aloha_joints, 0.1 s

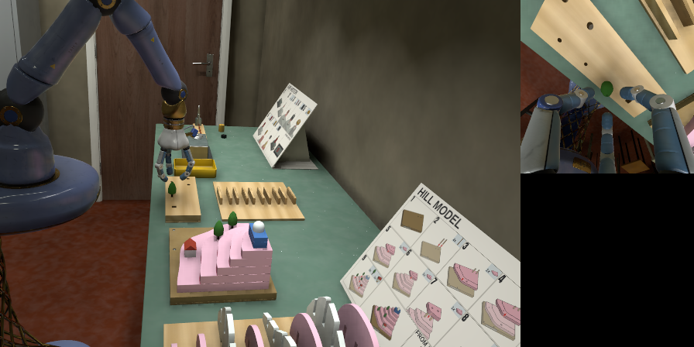R joints 1 30 26 119 -22 36 116, 428 141 98, 0 0 -100, 25 -97 0, 44, tips 0 -30 146, 26 15 146, -26 15 146. Torso joints 597. Base. Camera 389 -1132 617, 22 90 -36, 98 -20 9
[0.015, 0.518, 0.455, 2.084, -0.386, 0.623, 2.024, 0.31, 0.000, -0.030, 0.146, 0.026, 0.015, 0.146, -0.026, 0.015, 0.146, 0.597, 0.000, 0.000, 0.000]

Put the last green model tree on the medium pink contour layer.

[-0.017, 0.565, 0.415, 2.092, -0.420, 0.567, 2.052, 0.28, 0.000, -0.028, 0.146, 0.023, 0.014, 0.146, -0.024, 0.014, 0.146, 0.597, 0.000, 0.000, 0.000]
